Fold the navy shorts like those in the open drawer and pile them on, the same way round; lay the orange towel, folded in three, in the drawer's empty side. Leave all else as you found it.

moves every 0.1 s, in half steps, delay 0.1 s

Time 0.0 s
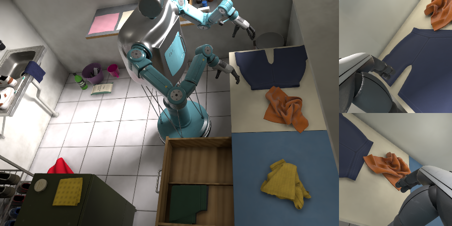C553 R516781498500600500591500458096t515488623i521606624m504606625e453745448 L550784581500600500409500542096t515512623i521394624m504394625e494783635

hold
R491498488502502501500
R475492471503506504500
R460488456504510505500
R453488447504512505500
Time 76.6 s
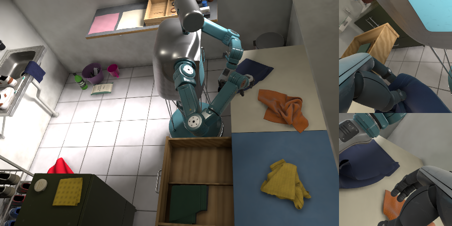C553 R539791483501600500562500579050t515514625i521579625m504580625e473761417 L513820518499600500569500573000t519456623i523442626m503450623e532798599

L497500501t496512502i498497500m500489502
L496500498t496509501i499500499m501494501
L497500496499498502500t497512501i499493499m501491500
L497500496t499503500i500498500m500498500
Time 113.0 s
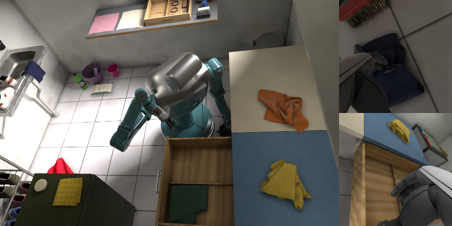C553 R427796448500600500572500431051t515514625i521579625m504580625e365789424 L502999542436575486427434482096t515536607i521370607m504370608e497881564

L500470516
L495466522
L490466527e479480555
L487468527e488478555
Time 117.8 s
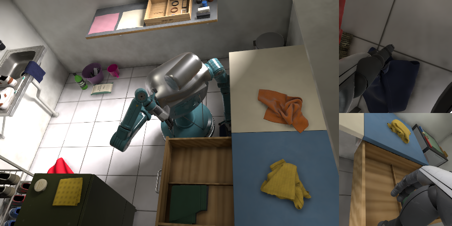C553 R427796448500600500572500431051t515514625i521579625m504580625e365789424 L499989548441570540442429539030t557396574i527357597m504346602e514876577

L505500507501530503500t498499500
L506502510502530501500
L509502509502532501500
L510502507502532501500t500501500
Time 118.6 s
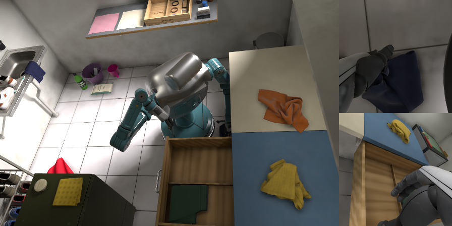C553 R427796448500600500572500431051t515514625i521579625m504580625e365789424 L504990552466568565469426560030t556396574i527357597m504346602e519877572

L512504502502528501500t499500500
L512504502502528501500
L515504501503528499500
L515504501503526499500
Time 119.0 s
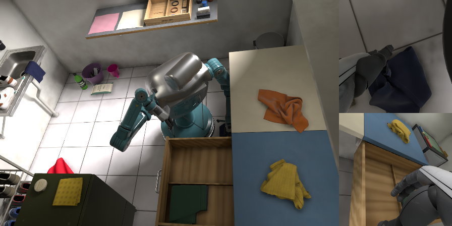C553 R427796448500600500572500431051t515514625i521579625m504580625e365789424 L508991553481566572482425564029t555396574i527357597m504346602e521878569

L514504499502526501500
L513506500502524501500
L515506497502524501500
L514504496502522501500
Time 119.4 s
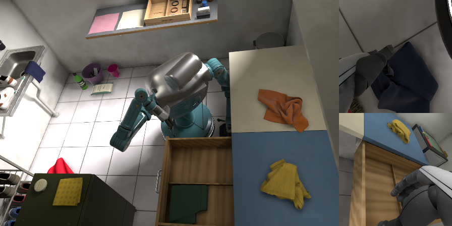C553 R427796448500600500572500431051t515514625i521579625m504580625e365789424 L511992553494565576495424565030t555396574i527357597m504346602e522878566

L513504498502522501500
L513504498500520500500
L513504498500518500500
L508504498
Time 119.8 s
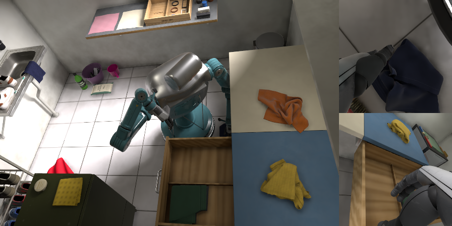C553 R427796448500600500572500431051t515514625i521579625m504580625e365789424 L514993552505565576505424565030t555396574i527357597m504346602e522879563

L503502499500504500500
hold
hold
hold
hold
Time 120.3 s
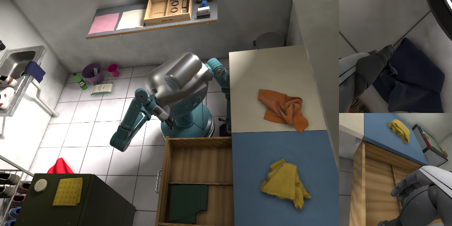C553 R427796448500600500572500431051t515514625i521579625m504580625e365789424 L515993552507565576506424565030t555396574i527357597m504346602e522879563

Lt502501501i501500500m500500499
Lt507505504i504499499m501499498
Lt510510508i506498497m501497497
Lt510512509i506498497m501497496
Lm501498497
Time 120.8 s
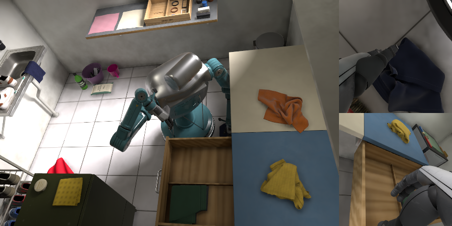C553 R427796448500600500572500431051t515514625i521579625m504580625e365789424 L515993552507565576506424565040t564405581i532355594m505344599e522879563

Li502499499
Lt501503502
Lt501502501m500499500
L500502500t502503501
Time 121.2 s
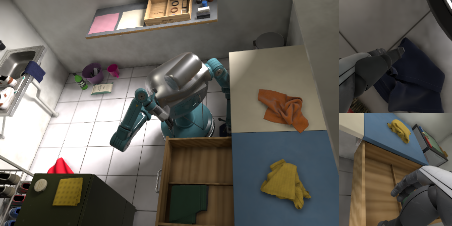C553 R427796448500600500572500431051t515514625i521579625m504580625e365789424 L515993552507565576506424565046t567410585i534354593m506343597e522879563

L504510502501502498500t502502502
L505518503500504496500
L507522504498506495500
L509522505498508495500t499500500
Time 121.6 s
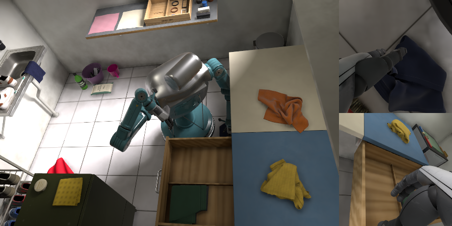C553 R427796448500600500572500431051t515514625i521579625m504580625e365789424 L516996553510564576505424564049t569412587i534354593m506343598e520880559

L506522506498508495500
L505522507499508493500
L506520510498508492500
L506516510497510494500
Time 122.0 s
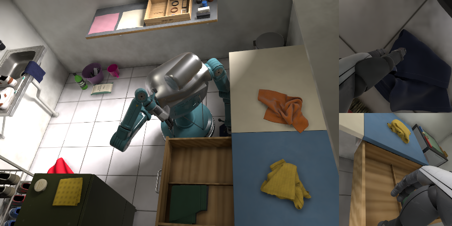C553 R427796448500600500572500431051t515514625i521579625m504580625e365789424 L518999555518565574506424565049t569412586i534354593m506343598e515882554

L505514512498508495500
L505512512498506495500
L502508513
L502506513
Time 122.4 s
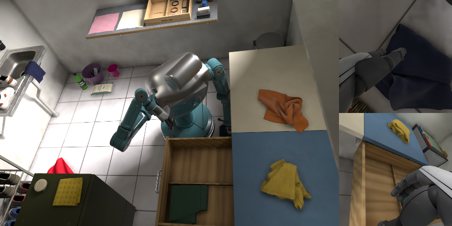C553 R427796448500600500572500431051t515514625i521579625m504580625e365789424 L519999557523565573506425565049t569412586i534354593m506343598e511883550

L503504515
L503504515
L501502514e488500484
L499502511e489500487
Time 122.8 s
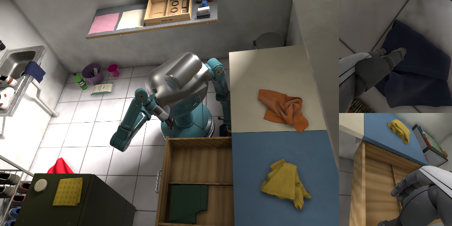C553 R427796448500600500572500431051t515514625i521579625m504580625e365789424 L519999560523565573506425565049t569412586i534354593m506343598e510883549

Le496500495
hold
hold
hold
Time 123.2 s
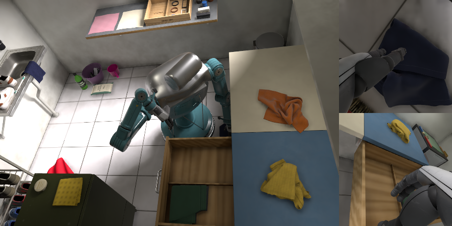C553 R427796448500600500572500431051t515514625i521579625m504580625e365789424 L519999561523565573506425565049t569412586i534354593m506343598e508883547

hold
Lt503504502i499501501
Lt511529515i495505505m500504504
Lt501567529i491509509m499513509
Lt469596528i489511510m499518509
Lt439592510i492511508m499521505
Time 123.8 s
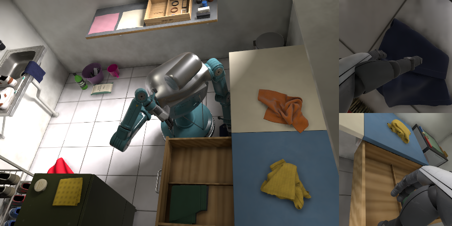C553 R427796448500600500572500431051t515514625i521579625m504580625e365789424 L519999561523565573506425565082t576454609i528361600m505352605e508883547

Lt446560495
Lt468533485
Lt491514490
Lt496506494
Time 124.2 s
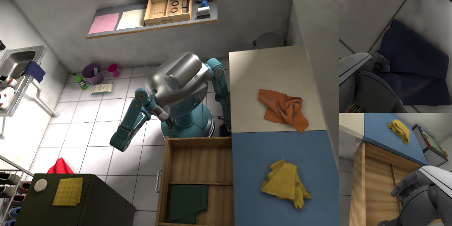C553 R427796448500600500572500431051t515514625i521579625m504580625e365789424 L519999561523565573506425565096t518533611i522370606m505369608e508883547

Lt498502497
hold
L500498500
L499496502
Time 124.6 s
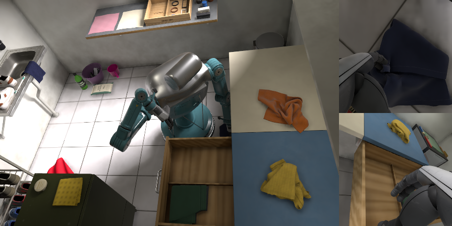C553 R427796448500600500572500431051t515514625i521579625m504580625e365789424 L519999561523565573506425565096t515536607i522370606m505369608e508883547

L502494505
L501492503
L500492500
L501492503
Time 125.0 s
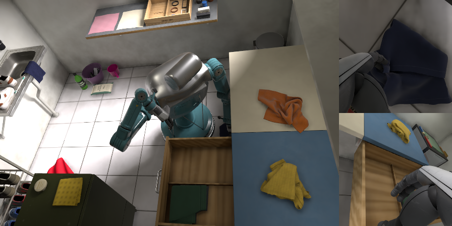C553 R427796448500600500572500431051t515514625i521579625m504580625e365789424 L519999562523565573506425565096t515536607i522370606m505369608e513882554

L501490503
L499490502
L499492502
L502492501
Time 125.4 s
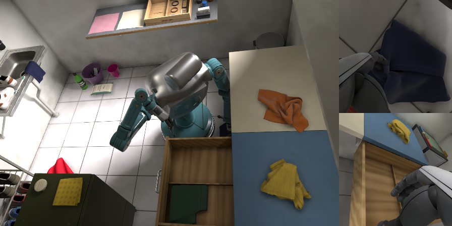C553 R427796448500600500572500431051t515514625i521579625m504580625e365789424 L519999562523565573506425565096t515536607i522370606m505369608e516881558

L502492501
L499494502
L499496502
hold
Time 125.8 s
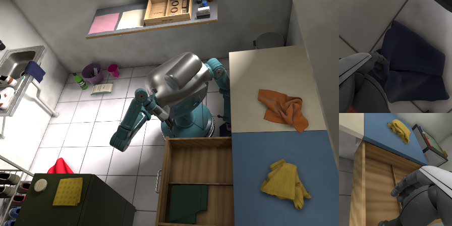C553 R427796448500600500572500431051t515514625i521579625m504580625e365789424 L519999562523565573506425565096t515536607i522370606m505369608e518880561

hold
L497498501
L497496501
L497494501
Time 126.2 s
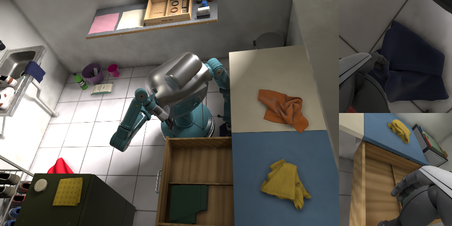C553 R427796448500600500572500431051t515514625i521579625m504580625e365789424 L519999562523565572506425565096t515536607i522370606m505369608e518880562

L496494503
L495494502
L496494503
L496494503
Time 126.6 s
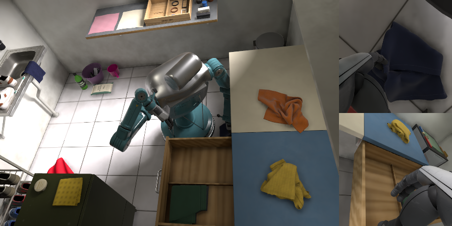C553 R427796448500600500572500431051t515514625i521579625m504580625e365789424 L518997562523565572506425565096t515536607i522370606m505369608e519879564

L496494503
L496494500
L496494500
L495494502
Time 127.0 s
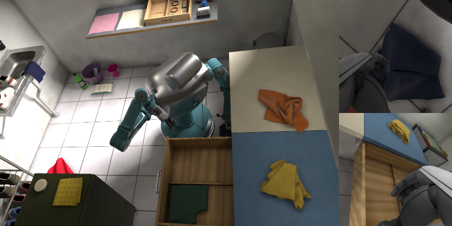C553 R427796448500600500572500431051t515514625i521579625m504580625e365789424 L517996563523565572506425565096t515536607i522370606m505369608e520879566

L496492503
L496494503
L496494503
L495494502
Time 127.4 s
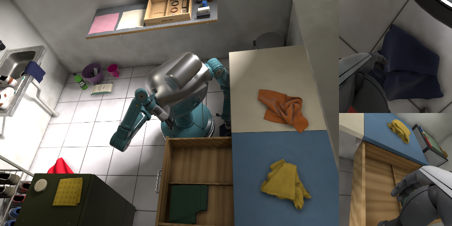C553 R427796448500600500572500431051t515514625i521579625m504580625e365789424 L516995563523565572506425565096t515536607i522370606m505369608e521878568

L497496501
hold
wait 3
L498500499498500499500t500498502i500503503m500503503
L497502496496500500500t500496503m500502501
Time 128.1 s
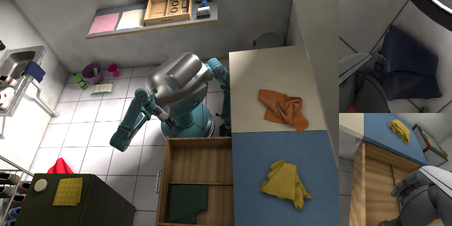C553 R427796448500600500572500431051t515514625i521579625m504580625e365789424 L516994563523565572506425566096t515536607i522370607m505370608e521878569

L497504496493500501500t500498502m500502502
L499504497493500501500t500496504i500505504m500505504
L499504497493500501500i500505504
L497502496493500501500t500497503i500505504m500505504
